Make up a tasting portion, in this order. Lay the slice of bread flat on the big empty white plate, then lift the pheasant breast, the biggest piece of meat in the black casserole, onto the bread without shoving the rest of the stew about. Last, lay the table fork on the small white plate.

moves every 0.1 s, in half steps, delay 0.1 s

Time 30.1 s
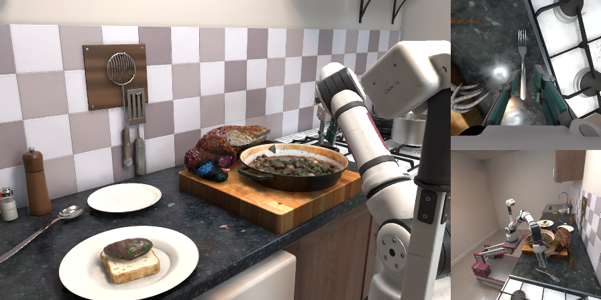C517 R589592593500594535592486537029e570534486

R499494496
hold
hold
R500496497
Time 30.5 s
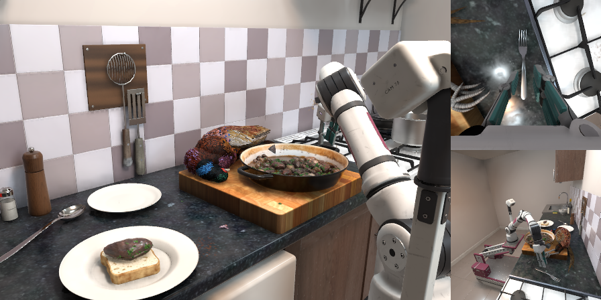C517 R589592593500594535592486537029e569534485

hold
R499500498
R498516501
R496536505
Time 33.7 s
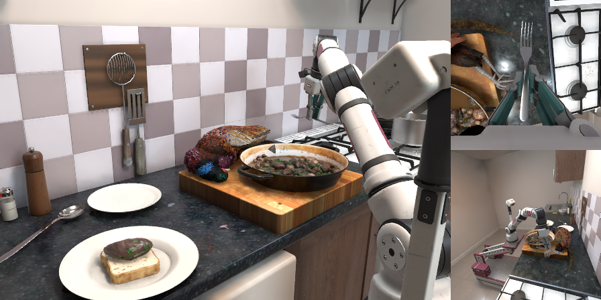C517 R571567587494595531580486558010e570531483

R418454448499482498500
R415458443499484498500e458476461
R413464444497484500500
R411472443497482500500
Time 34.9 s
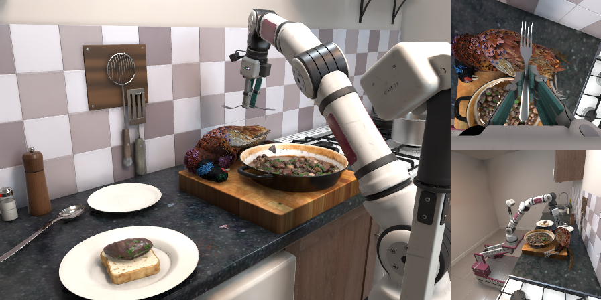C517 R513552551485596524552487585010e549518457

R409496442500482500500
R408496440500482500500
R409496442498484501500
R407496441498482501500
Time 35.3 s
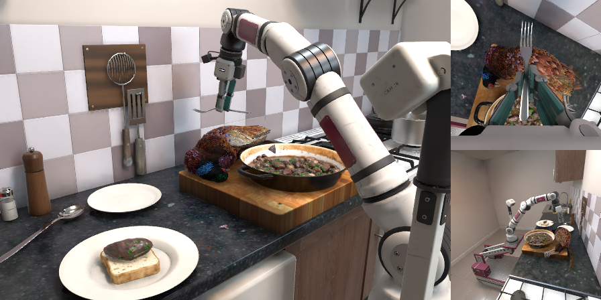C517 R493552539483596521540487591010e543519451

R411500443498482501500
R411500443501484502500
R409508442501484502500
R412514442501482502500
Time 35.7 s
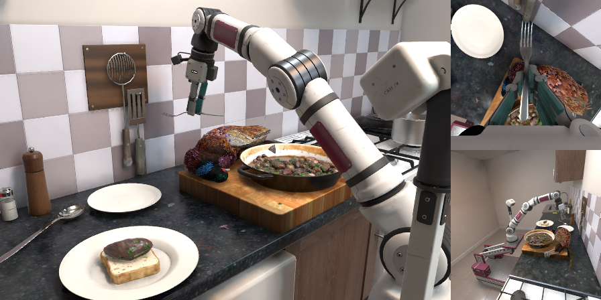C517 R472553526480596518528488595010e536523449

R414522446500482503500
R416530447500482503500
R416540447500482503500
R420548449501482502500
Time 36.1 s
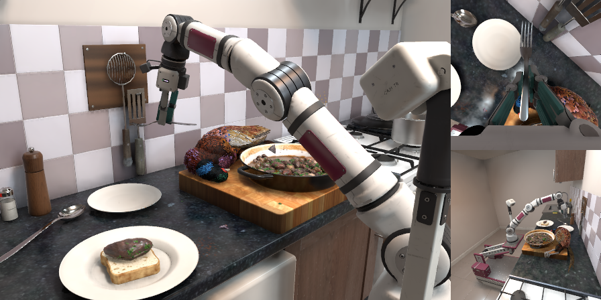C517 R453559514477596516515488598010e528529448

R428556453502484503500
R433564457502484503500
R444574463500484503500
R455586471500486503500e475516471
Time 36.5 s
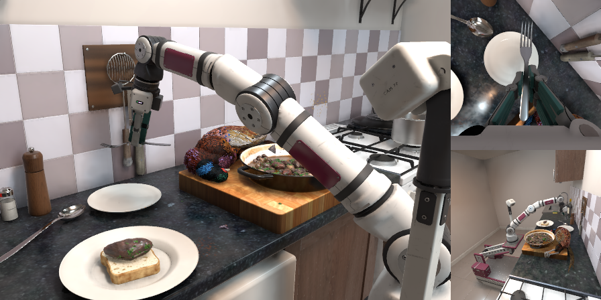C517 R436572504474595514503487599010e520535444

R470588479501492502500
R484582487
R494562495
R500542497
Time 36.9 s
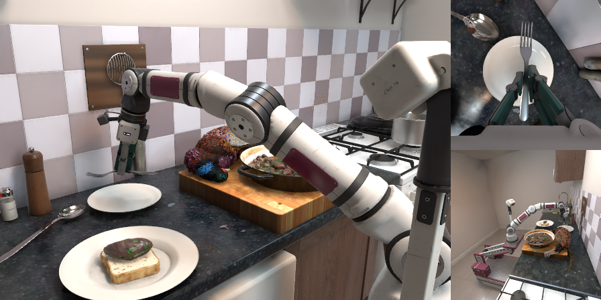C517 R429591499472595512496486599010e515538439

R503516498
hold
hold
hold
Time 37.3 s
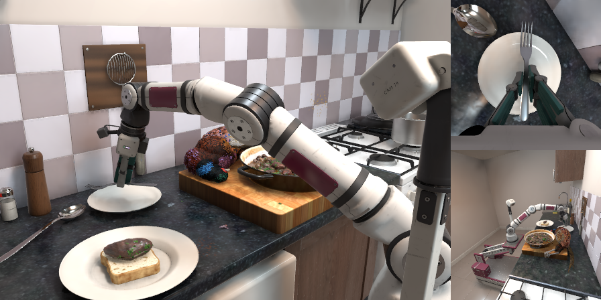C517 R428597499472595512496486599010e515538437

hold
hold
R504496502
R505496504
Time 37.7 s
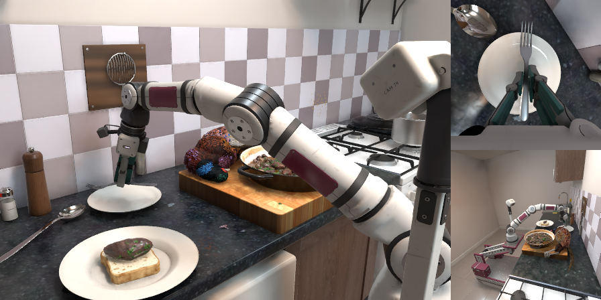C517 R428597499472595512496486599010e515538437

hold
hold
R507506495500498500500
R508516494
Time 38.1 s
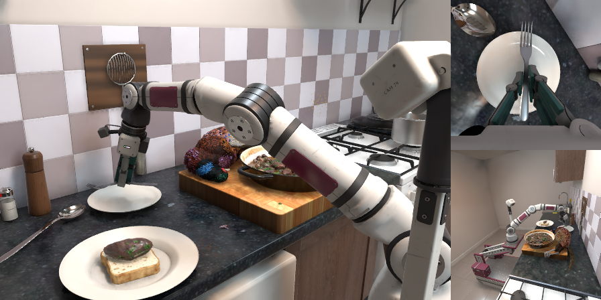C517 R428597499472595512496486599010e515538438

R508524494
R508526494501500502500
R507522495
R503514498
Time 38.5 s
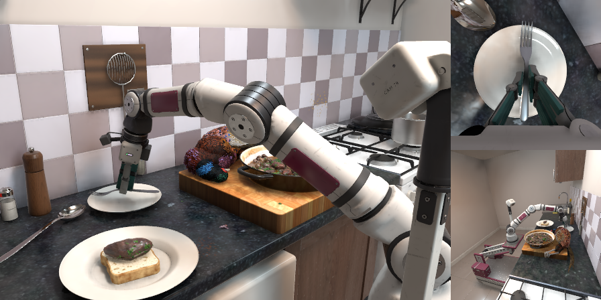C517 R430603498472595512496486599010e515536436

hold
hold
hold
hold
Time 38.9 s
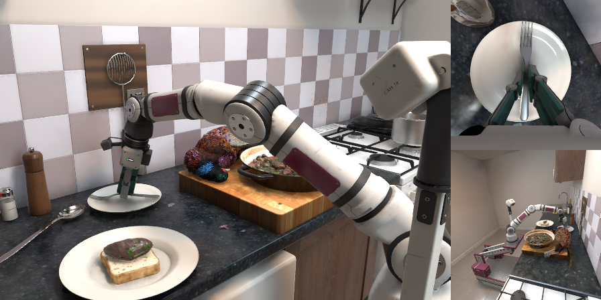C517 R430605498471595512496486599010e515536435

hold
hold
R502498499
hold
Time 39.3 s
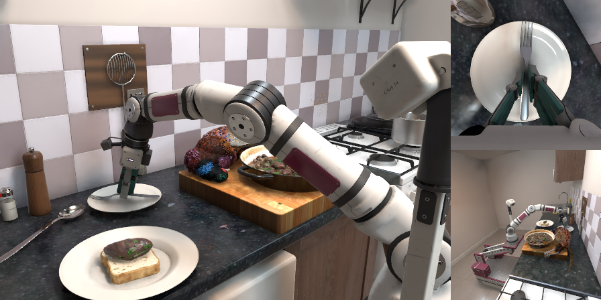C517 R430605498471595512496486599010e515536435

hold
R502498499500498500524
hold
hold
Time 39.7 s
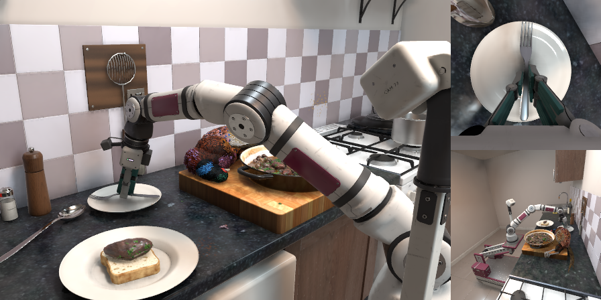C517 R430605498471595512495486599010e515536435

hold
hold
hold
R502486499
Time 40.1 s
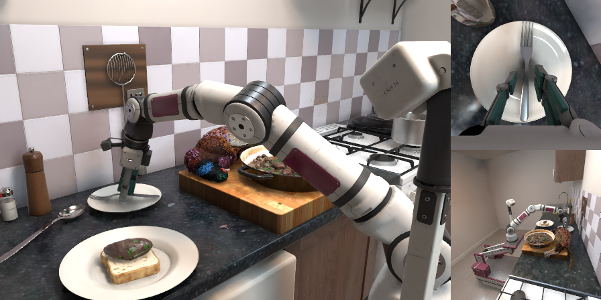C517 R430606498471595512495486599034e515536435

R503472498
R509454496
R519438492502502503500
R530426486503502505500
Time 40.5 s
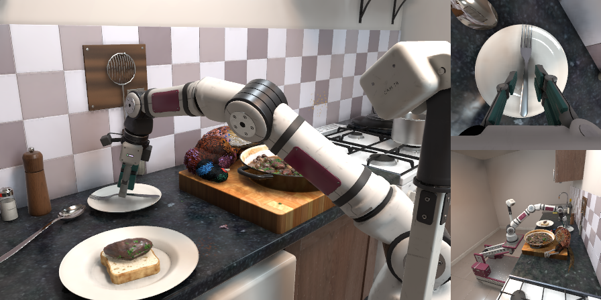C517 R430601497471595512495486599034e516535435

R538418481506500505500
R540422481507500507500
R538430481507500507500
R531446485
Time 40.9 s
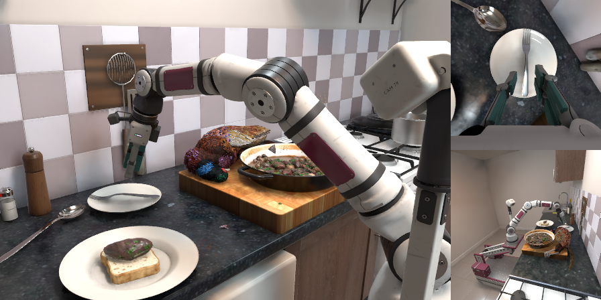C517 R437585494467593516496481598034e525523428

R522462489502500503500
R513478494
R506488498
hold
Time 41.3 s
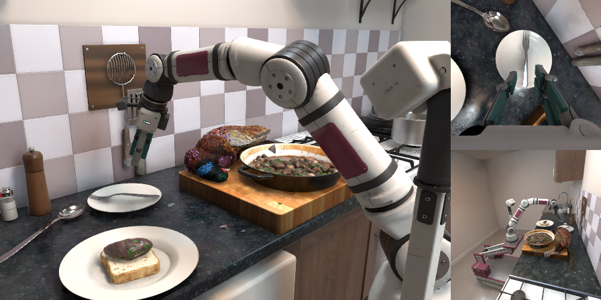C517 R442577491464591519497479598034e532517424

hold
hold
hold
hold
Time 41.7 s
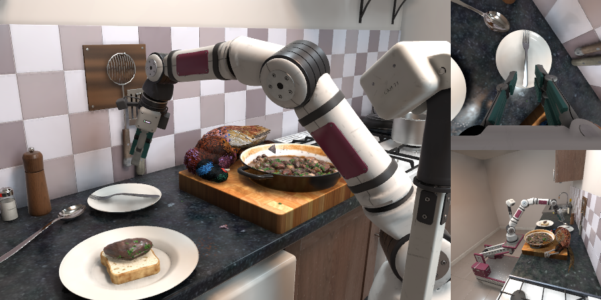C517 R442577491465592519497479598034e532517424

hold
hold
hold
hold
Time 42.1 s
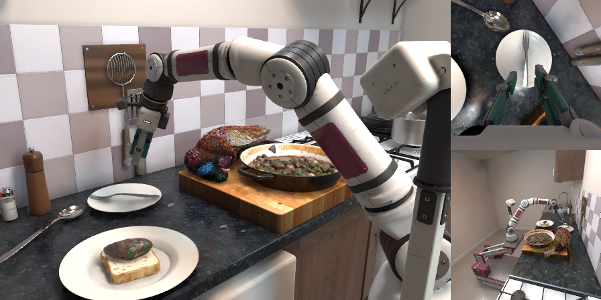C517 R442577491465592519497479598034e532517424

hold
hold
hold
hold
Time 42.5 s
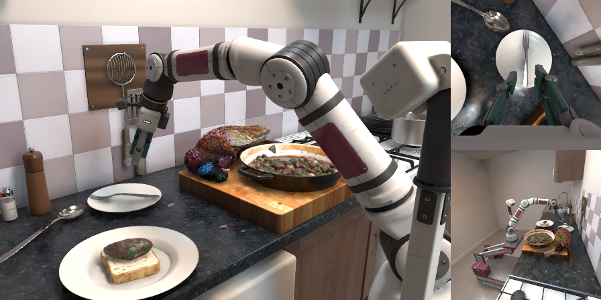C517 R442577491465592519497479598034e532517424

hold
hold
hold
hold
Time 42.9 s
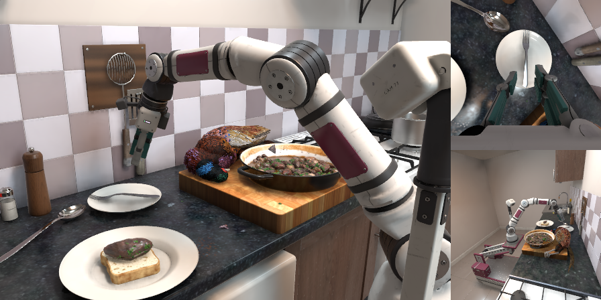C517 R442577491465592519497479598034e532517424

done
